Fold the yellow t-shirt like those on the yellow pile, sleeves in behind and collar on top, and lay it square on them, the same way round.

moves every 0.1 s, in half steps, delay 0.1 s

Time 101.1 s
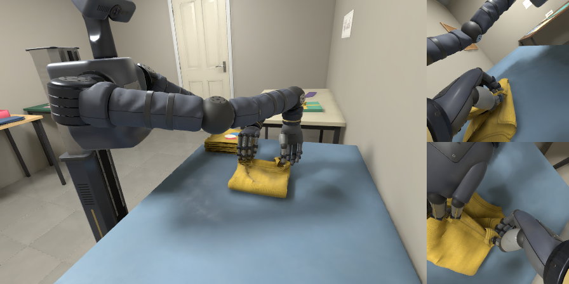C523 R555595419476579444531561573002t516539624i521557625m504557625r487552622l473553609e499538381 L520595433478583448532556576002t516459623i521443625m503442625r488448622l472446609e482567525

R502510507496498500500e502490522 L505512510490500503500
R503512510496500500500e499490523 L503514510490500505500
R502510505496500500500e501494524 L502512507492500503500
R500506504 L501506503
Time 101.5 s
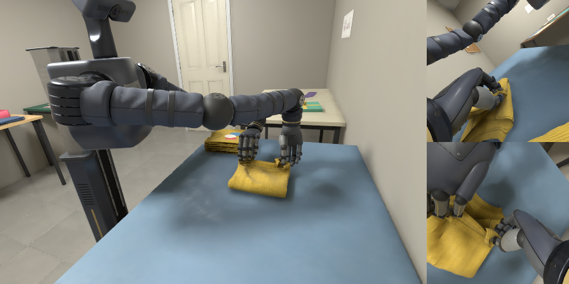C523 R555597420475577441530564571002t516539624i521557625m504557625r487552621l473553609e499537385 L521597435476579443531562573002t516459623i521443625m503442625r488448622l472446609e481569525

L500502500498500499500
hold
hold
hold
R500500500499502502500t500514495i499491497l500501500 L500498500499500502500t501488496i499508497m501505498
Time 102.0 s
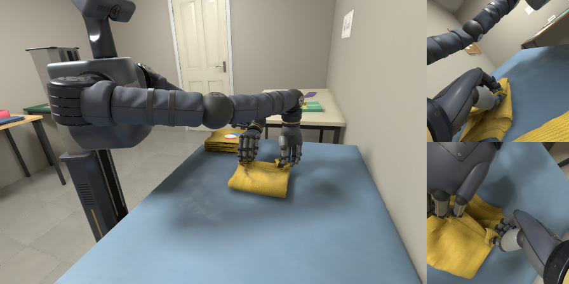C523 R555597421476577441530564571002t516539624i521557625m504557625r487552621l473553609e498536387 L521598435476578442531563572002t516459623i521443625m503442625r488448622l472446609e480570524

R502500501t500504498i500499499m500503500r500507501l499507501 L502498501t500498499i500500499m501498499r499493501l499493501
R503500503503500499500t499489500i500511500m500512500r500515501l498516501 L501498503502500501500t499513501i500489500m500489500r500485501l499485501
R503498503505500498500t499480500i500517500m500517500r500518500l500517500 L500498504504500500500t499521501i500483500m500487499r500482500l499481500
R501496503508502497500t499479501i500517500m500514500l499515499 L500496504505500498500t499521501i500484500m500486500r501488499l501489500
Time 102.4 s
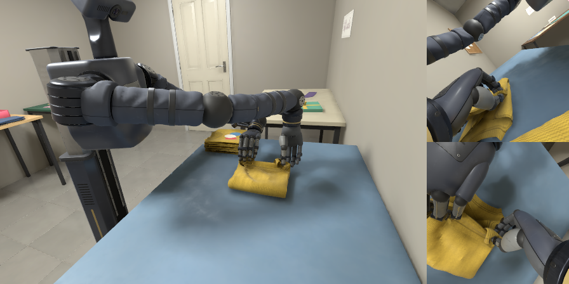C523 R556598421475577441530564571007t516538623i521560625m504561625r487558622l471560610e498536388 L521597435475578442530563572007t516461623i521441625m504439625r487441622l471439610e480570524

R501494503510500495500t499488500i500509500r500510499l501510499 L503494503508500497500t500512500i500491500m500492500r500491499l501491499
R502494505515500495500t500496500i500502500 L504494506513500494500t500504500l501495499
R503494508517500494500 L503494510516500493500
R505494510518500492500 L502494512518500492500
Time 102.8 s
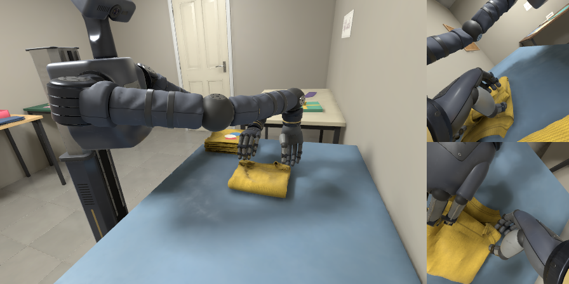C523 R556597422477582448532557576041t515519624i521575625m504574625r487573621l472576609e499537383 L522597436478582448532557576040t515481624i521425625m504425625r487427621l472425609e481567526

R506494513521500491500 L506494513521500491500
R505496515523500490500 L507496516523500492500e514468514
R506498517525500491500 L508498518525500491500
R509498521525500491500 L509498521526500489500
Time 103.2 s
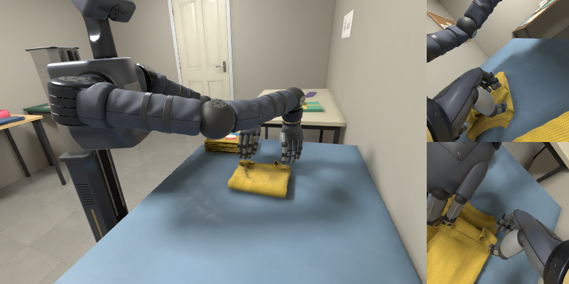C523 R558596426484591461535542583040t515519624i521574625m504575625r487575621l472577609e498539374 L523596440483590461535543583041t515481624i521425625m504425625r487426621l472423609e484562528

R508498523525500491500 L508496523523500490500
R508494523523500490500 L509492525523500492500
R510490523521500491500 L508490523523500492500
R509486521518500492500 L509484521521500491500
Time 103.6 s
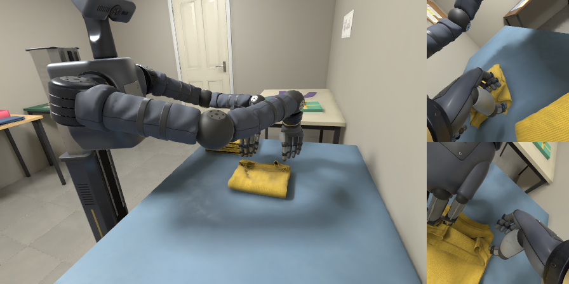C523 R560595431491597479538523590040t515519624i521574625m504575625r487575621l472577609e497543369 L525595446490597478538524590041t515481624i521425625m504425625r487426621l472423609e486556531

R509478521518500492500 L509478521518500492500
R506472517516500493500e499496487 L506472517515500495500
R504468512513500494500 L506468513512500496500
R503466508510500497500 L503466508508500497500
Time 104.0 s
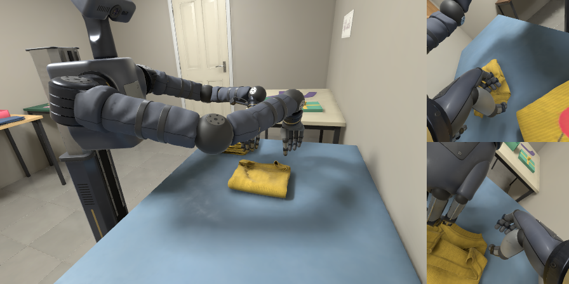C523 R562591436497600492539509592040t515519624i521574625m504575625r487575621l472577609e496544367 L527591450496600492538509592041t515481624i521425625m504425625r487426621l472423609e488550532

R502468505507500498500 L500468504505500498500
R501480503 L501480503
hold
hold
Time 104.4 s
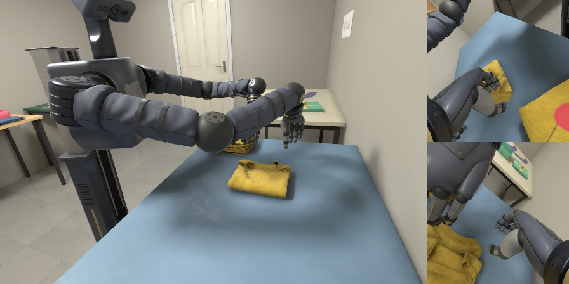C523 R563585438499600497539503592040t515519624i521574625m504575625r487575621l472577609e497543365 L528585452498600497538504592041t515481624i521425625m504425625r487426621l472423609e489546532

hold
R495500491 L497498497503502499500t500509500i500491500m500491500r500491500l500491500
R490498481 L496496494503502497500t500517500i500483500m500483500r500484500l500483499
R489496472497502501500 L497496490505500498500t500524500i500477500m500478500r500479500l500479496
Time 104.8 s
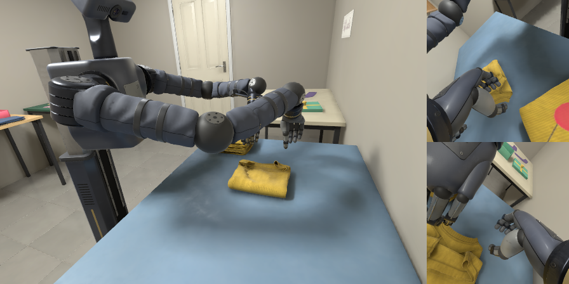C523 R562585437498600497539503592040t515519624i521574625m504575625r487575621l472577609e496543365 L528584452499600498539503592050t515485624i521420625m504421625r487421622l472418609e490546532

R486494469 L498496488508500497500t500523499i500477499m500477500r500476500l500482493
R484494464 L495496490508500497500t500516499m500484500
R481494460 L494496489508500497500i500494499
R476494456497498501500 L495494485510500495500i500499500
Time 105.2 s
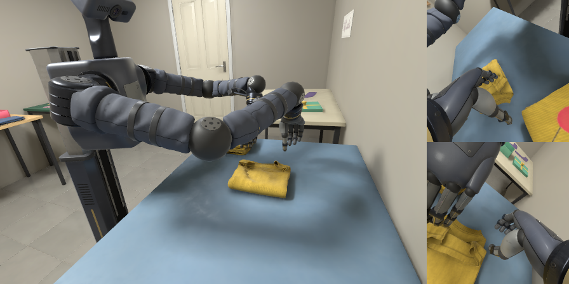C523 R559584429498600496540505592040t515519624i521574625m504575625r487575621l472577609e495544357 L527584450501600503539497592096t515512623i521394624m504395626r487394622l472398604e491545530

R473496453 L496494483510500495500e514480486
R472496450497500501500 L494496483510500495500e511484487
R468496449497500503500 L494496483513500494500e514486482
R465496447497500503500 L492498482513500494500
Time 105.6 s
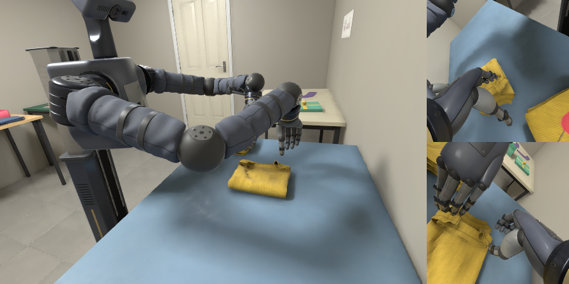C523 R553582419498600494539507592040t515519624i521574625m504575625r487575621l472577609e491545347 L526583446505599511539488591096t515512623i521394624m504394625r487394622l472398603e494541527

R460498448e473496444 L495496481513500494500
R458500449497500501500 L493498480513500494500
R455502450 L493500480513500494500
R452506453497500503500 L493502480513500494500
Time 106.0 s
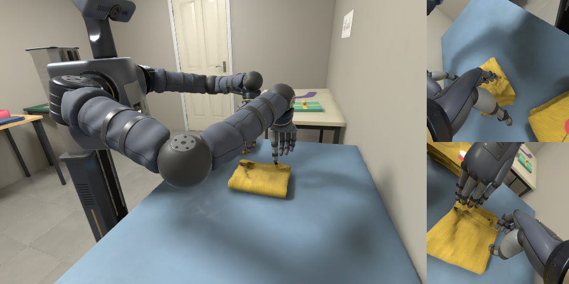C523 R545582408497600492539508592040t515519624i521574625m504575625r487575621l472577609e484544334 L525582443508598520538478590096t515512623i521394624m504394625r487394622l472398603e497539522

R452508458 L493502480513500494500
R452512464497500501500 L495502481511500494500
R450516468497500501500 L494504483511500494500
R452520475497500501500 L493506484512500496500
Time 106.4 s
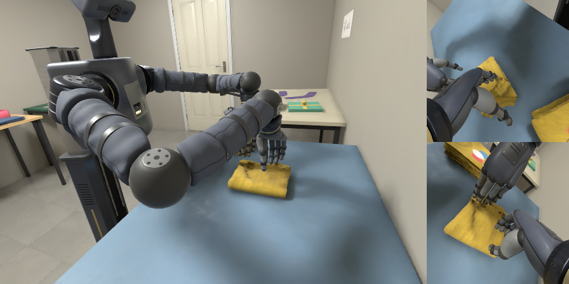C523 R533585398496599490539511591040t515519624i521574625m504575625r487575621l472577609e476545324 L524583439513594530537467587096t515512623i521394624m504394625r487394622l472397603e499537517

R456524481497500501500 L495506485512500496500
R463530485497500503500 L497506486510500495500
R469532490 L496506488508500497500
R476532495 L495506490508500497500
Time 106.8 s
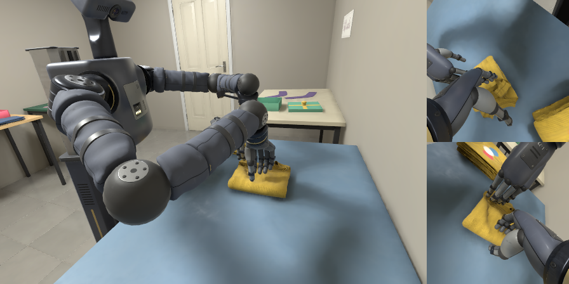C523 R524590394495599488539513591040t515519624i521574625m504575625r487575621l472577609e469547318 L523584436516591539535458584096t515512623i521394624m504394625r487394622l472397603e501535511

R483530500 L495504490506502496500
R489528500497500501500 L497504492505500498500
R494522500 L498504495504500500500
R497514501 L499502497
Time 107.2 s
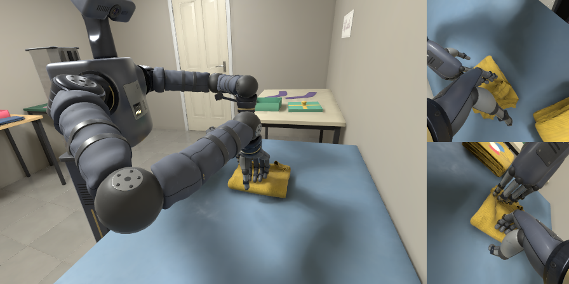C523 R520597394494599487539514591040t515519624i521574625m504575625r487575621l472577609e466549316 L522585434518589543535454582096t515512623i521394624m504394625r487394622l472397603e502535507

hold
hold
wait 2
R500500500
R500508500
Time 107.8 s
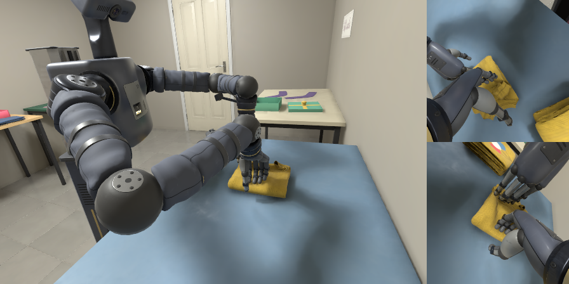C523 R520598394494599487539514591040t515519624i521574625m504575625r487575621l472577609e465550316 L522585434518588543535453581096t515512623i521394624m504394625r487394622l472397603e503535506

R501514498501498498500 L500500500
R500512500
R502506501
R501504503
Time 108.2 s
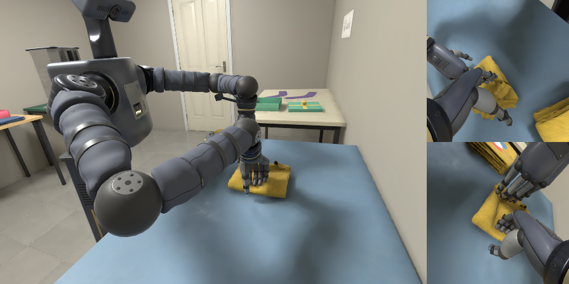C523 R521600394495599487538514591040t515519624i521574625m504575625r487575621l472577609e465550316 L522585434518588543535453581096t515512623i521394624m504394625r487394622l472397603e503535506

R499504502
hold
hold
hold
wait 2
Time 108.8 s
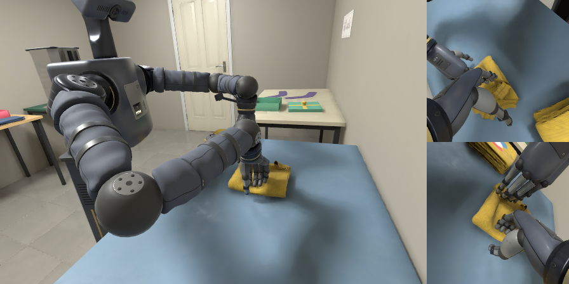C523 R521601394495599487538514591040t515519624i521574625m504575625r487575621l472577609e465551317 L522585434518588543535453581096t515512623i521394624m504394625r487394622l472397603e503535506

R500508500
R501512498499502502500
R500512500
R500508500
R500506500
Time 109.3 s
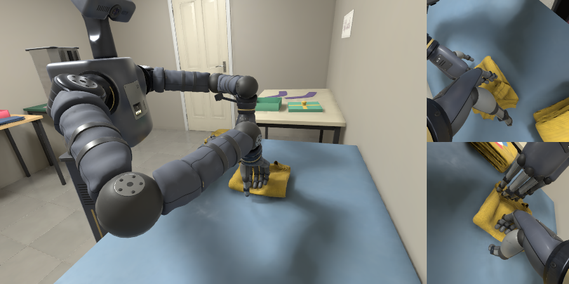C523 R521603394494599487539514591040t515519624i521574625m504575625r487575621l472577609e465552317 L522585434518588543535453581096t515512623i521394624m504394625r487394622l472397603e503535506

hold
R498504499
Rm500500501
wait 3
Ri500501501
Rm501500500 L504500500
L515504495
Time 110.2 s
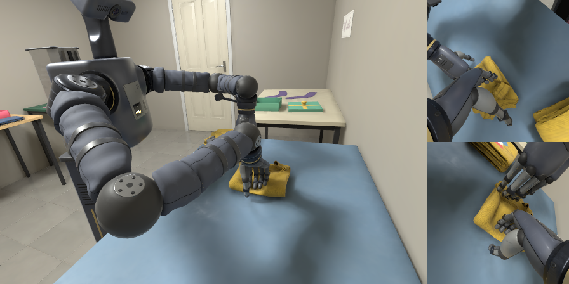C523 R521603394495599487539514591040t515519624i521574625m504574626r487575621l472577609e465552317 L522585434518588543535453581096t515512623i521394624m504394625r487394622l472397603e503535506

L526510489501500498500
L536516486
L537520487
Ri500502500 L532526489
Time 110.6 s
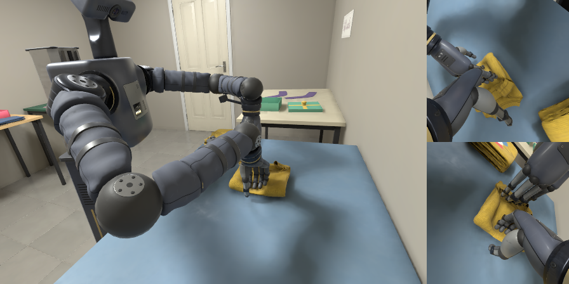C523 R521603394495599487539514591040t515519624i521574626m505574626r487575621l472577609e465552317 L527587432519588543534453581096t515512623i521394624m504394625r487394622l472397603e503535503

Rm499501500 L524528494
L513526499
Ri500502500 L507520503
L507514509
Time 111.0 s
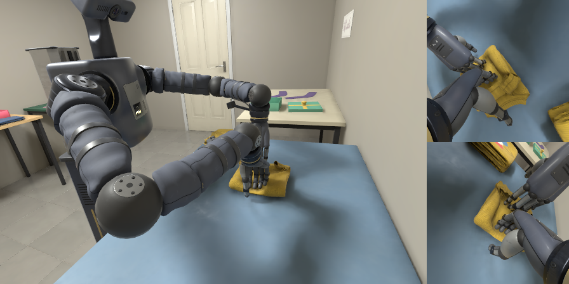C523 R521603394495599487539514591040t515519624i521574626m504574625r487575621l472577609e465552317 L533593430519588544534453581096t515512623i521394624m504394625r487394622l472397603e503538499

L508508514
L506504517
L508498518
L507494520
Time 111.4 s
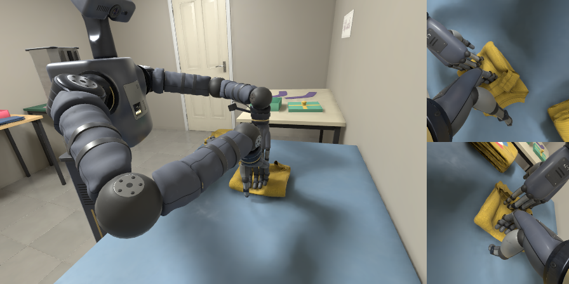C523 R521603394495599487539514591040t515519624i521574625m504575625r487575621l472577609e465552317 L534595433519588543534453581096t515512623i521394624m504393625r487393622l472397603e503539501

L509492521e500488515
L508488518
L508486518
L509484521
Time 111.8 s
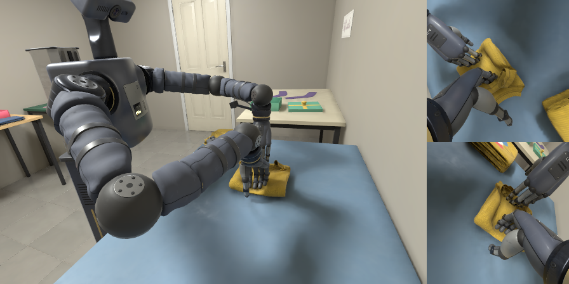C523 R521603394495599487539514591040t515519624i521574625m504574625r487575621l472577609e465552317 L536593437519588543534453581096t515512623i521394624m504393625r487393622l472397603e503537504

L509484521
Rm501500499 L509488521
L508492523
L510496523
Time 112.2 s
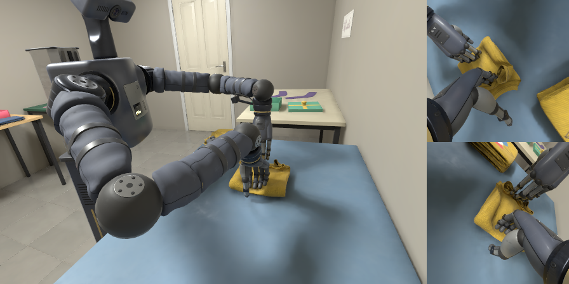C523 R521603394495599487539514591040t515519624i521574625m504574625r487575621l472577609e465552317 L537590441519588543534453581096t515512623i521394624m504393625r487393622l472397603e502535507

L510502523
Ri501502500m500500501 L510508523
Rm499500501 L510514523
L507518520
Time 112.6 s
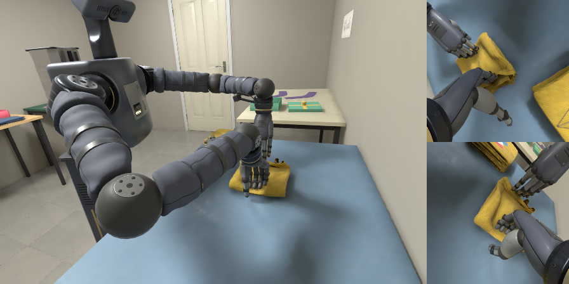C523 R521603394495599487539514591040t515519624i521574625m505574625r487575621l472577609e465552317 L540590447519588543534453581096t515512623i521394624m504393625r487393622l472397603e501536511

L505520515
L505518510
L504516506
hold
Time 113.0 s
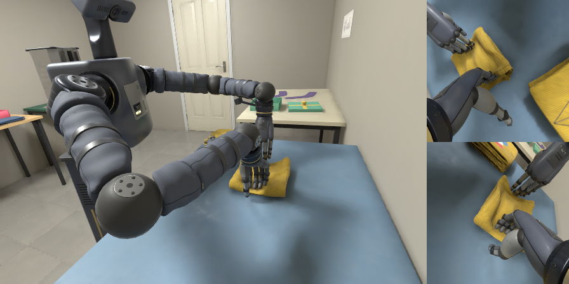C523 R521603394495599487539514591040t515519624i521574625m504574625r487575621l472577609e465552317 L541594450519588543534453581096t515512623i521394624m504393625r487393622l472397603e501537513

R500504500i500501501
L500500500
hold
hold
Ri500502500
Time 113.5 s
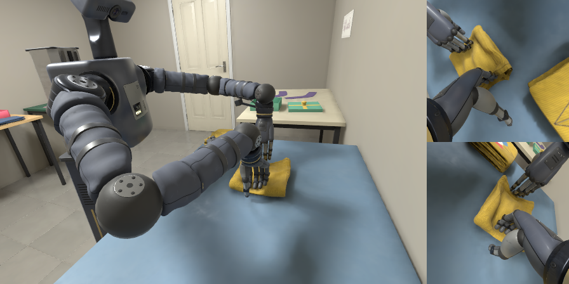C523 R521603394495599487539514591040t515519624i521574625m504574625r487575621l472577609e465552317 L541595451519588543534453581096t515512623i521394624m504393625r487393622l472397603e500538513

hold
Rm501501500
hold
R501502498500498500500i500501500r500496500l500496500 L500498500499496502500t500491502i500505501m500506500r500506500l500505503
R501498498502496501500t500505500i500498500m500499500r500494500l500494500 L503492499497486503500t500484502i500512501m500512500r500512500l500510505
R501492498504496501500t500503500i500497500m499497500r500498500l500498500 L503486499496478505500i500513501m500512500r500511500l500510505
R503484499506494502500t500505500m499499500r500497500l500497500 L502482501496476505500i500512500m500512500r500511500l500511503
R505480498506492500500t500499500i500499500r500501500l500501500 L500480500494476504500i500511500m500512500r500512500l501511502
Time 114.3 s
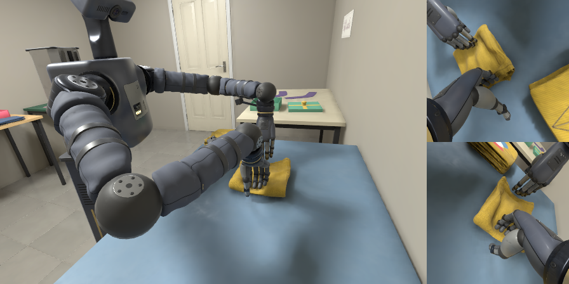C523 R521602394494599489537512592036t515522624i521573625m504573625r487570621l472572609e464552317 L542594450513589543528455585080t515500624i521406626m504404625r487404622l472406607e500538513

R509478495506490500500t500503500i500498500m500499500r500497500l501496500 L499478497494474504500t500500498i500511500m500512500r500512500l500512501
R514478492508490501500t500499500i500499500m500499500r500500501l501500500 L498478499494474504500t500499498i500511500m500512500r500512500l500512500e497490512
R520478493511488500500t500503500i500498500r500497500l500497500 L496476499495472502500t500493499i500512500m500512500r500512500l500509500e496488516
R523480492511488500500t500499500i500501500r500503500l500503500 L495476496495472502500t500489500i500505500m500507500r500507500l500504500e497490514
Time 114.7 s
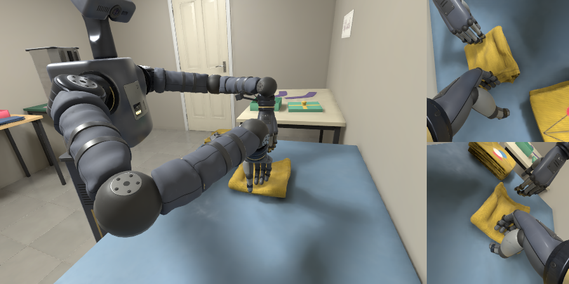C523 R523598393494600494530507595033t515523624i521571625m504572625r487569622l473571609e465551316 L541589450502591541512459591062t515496625i521419626m504419625r487418622l472421609e500536515

R525484491510486502500 L494476493492472503500t500489500i500505500m500505500r500505500l500502500
R530488490510486502500 L492474493492470503500t500489500i500503500m500503500r500503500
R532490489511486500500 L490476492493470502500t500498500i500504500
R531494486511486500500 L488476491493470502500t500499500i500501500
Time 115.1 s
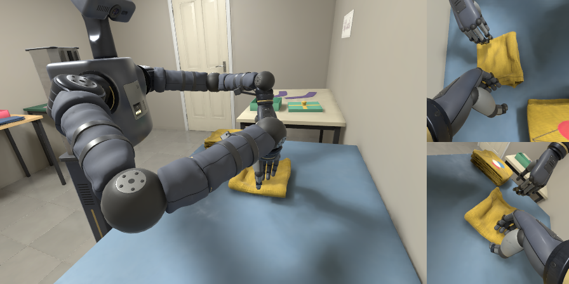C523 R528594391494600502520500598034t515523624i521571625m504572625r487571622l473573610e467550318 L539584449491593535492464593041t515483625i521427626m504427625r487427622l472426609e499535518

R530498488511488500500 L485476490493468502500t500498500i500501500m500501500
R530502490510488502500 L484478487492468499500t501490499i500504499m500502499
R528504489510488502500 L481480484492468499500t500496500i501500500m500501500
R525506491508490501500 L479480481492466499500i500499500
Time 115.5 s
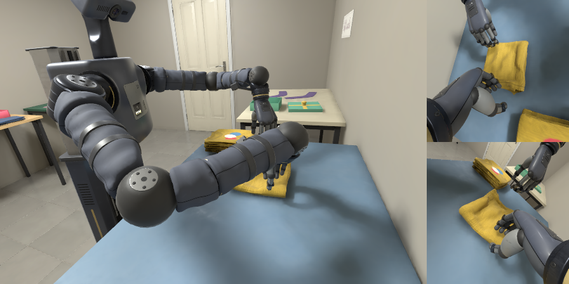C523 R535594389493599510510491599034t515523624i521571625m504572625r487572622l473573609e471552322 L536579446483595527470469590035t515479624i521430625m504429625r487428622l472426609e498534522

R521508491506490500500 L478482480492466499500m500499500
R516510493506492500500 L476484478492466499500e495492513
R510512495504494500500 L473486475493466497500
R507510498504496500500 L472488472493466497500
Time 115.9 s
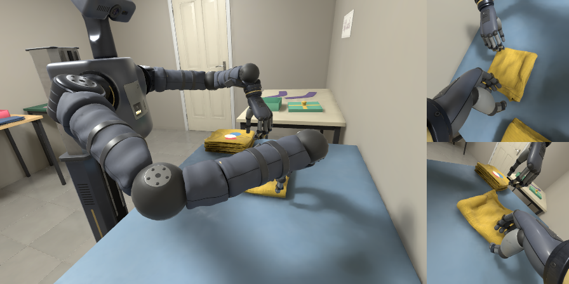C523 R540595387491598515503485599034t515523624i521571625m504572625r487572622l473573609e474553327 L531575441479596516447475581034t515478625i521429625m504429625r487428622l472426609e496533526

L473492470493466497500
R500502500500498500500 L473494470493466495500
L472496467494464493500
L471500465494464493500
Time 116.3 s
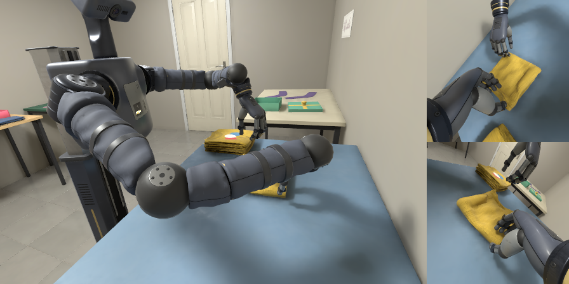C523 R541597387491598517501483599034t515523624i521571625m504572625r487572622l473573609e475554328 L525573434479598505427481566034t515478625i521429625m504429625r487428622l472426609e496533525

L472502463496466494500
L473504464496466494500
L475506464496464494500e515502461
L476510463496464494500
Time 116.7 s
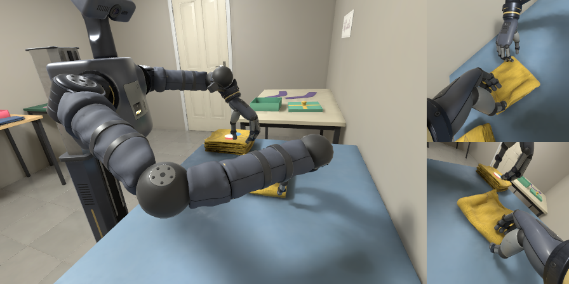C523 R541597387491598517500483599034t515523624i521571625m504572625r487572622l473573609e475554328 L519573426484599496411488545034t515478625i521429625m504429625r487428622l472426609e499534520

L478512463497466492500
L478514463498466493500
L480516464498466493500
L483516466499468491500
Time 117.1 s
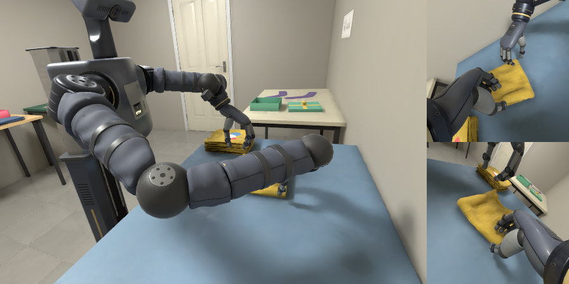C523 R541597387491598516500483599034t515523624i521571625m504572625r487572622l473573609e475554328 L514576418491599490402493520034t515478625i521429625m504429625r487428622l472426609e502536508

L485518468501468492500
L486520469500468494500e504510435
L488522471500468494500e504494435
L489522474501468492500e503486437
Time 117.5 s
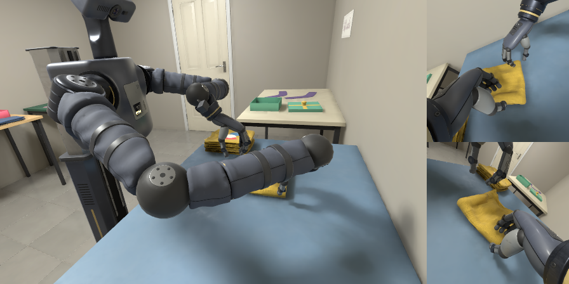C523 R541597387491598516500483599034t515523624i521571625m504572625r487572622l473573609e475554328 L511580410500599489400499495034t515478625i521429625m504429625r487428622l472426609e503540493

L491522475503470493500e501480436
L494522478503470493500e498484439
L497524481502470494500e492502443
L496524483504472495500
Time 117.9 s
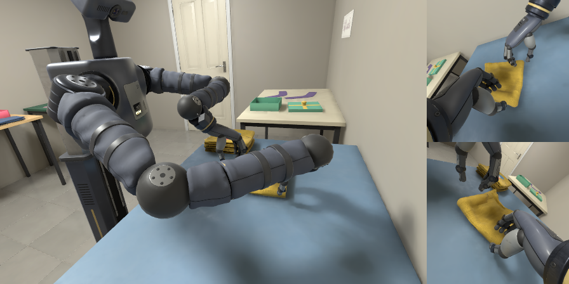C523 R541597387491598516500483599034t515523624i521571625m504572625r487572622l473573609e475554328 L509585405508599491404505471034t515478625i521429625m504429625r487428622l472426609e503536480

L497524486504472495500
L499522487504474495500e488508454
L501522487504474495500e490486453
L500518489504474495500e491482458
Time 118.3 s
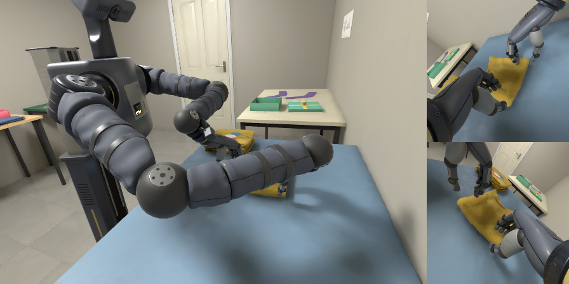C523 R541597387491598516500483599034t515523624i521571625m504572625r487572622l473573609e475554328 L509590402513599496413510452034t515478625i521429625m504429625r487428622l472426609e500539469

L501516492503476497500e490482460
L500516494503478497500e489482461
L501516496503478497500e489486463
L501512496503480497500e489490472
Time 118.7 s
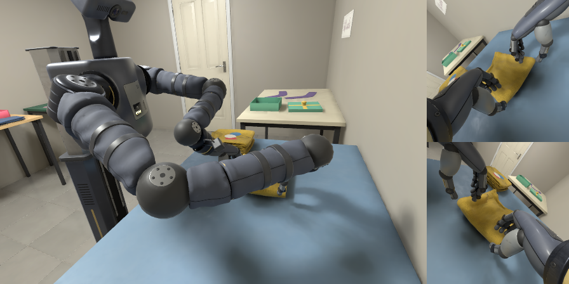C523 R541597387491598516500483599034t515523624i521571625m504572625r487572622l473573609e475554328 L509594400517599502424514437034t515478625i521429625m504429625r487428622l472426609e498535459

L501506498e493496480
hold
L499500502500500500500
hold
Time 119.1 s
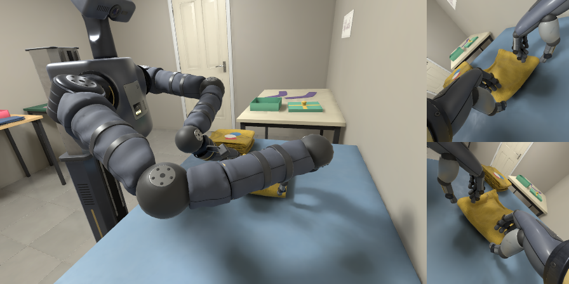C523 R541597387491598517500483599034t515523624i521571625m504572625r487572622l473573609e475554328 L509596400518598505430516430034t515478625i521429625m504429625r487428622l472426609e497534455

L500502500
R497508501500502500500 L500512500
R495514502 L502520501e496520499
R497520501 L502522501e496526500
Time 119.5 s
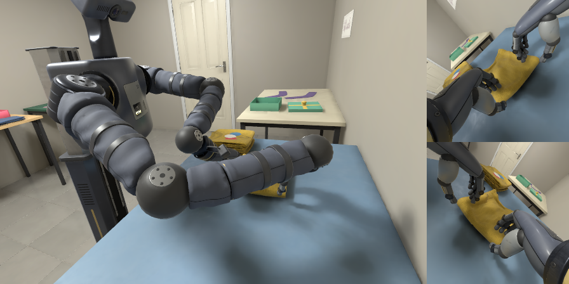C523 R541597387491598517501483599034t515523624i521571625m504572625r487572622l473573609e475554328 L510597400518598505430516430034t515478625i521429625m504429625r487428622l472426609e496535455

R500520500 L502522501e496526505
R500520500 L500520500e495524502
R500518500 L500518500e496520500
R499514502 L500514500e496514499
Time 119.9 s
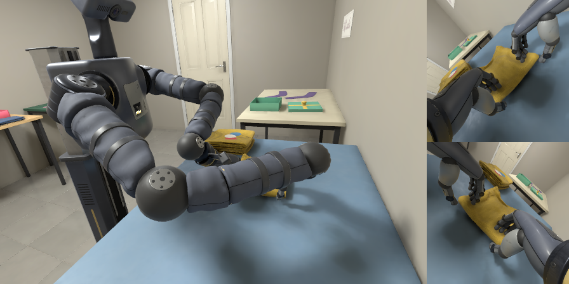C523 R540602387491598517501483599034t515523624i521571625m504572625r487572622l473573609e474556328 L510602400518598505430516430034t515478625i521429625m504429625r487428622l472426609e495540456

R500508500 L499510502e497512501
R500506500 L499506502
R500506500 L500506500m500500501
R500504500
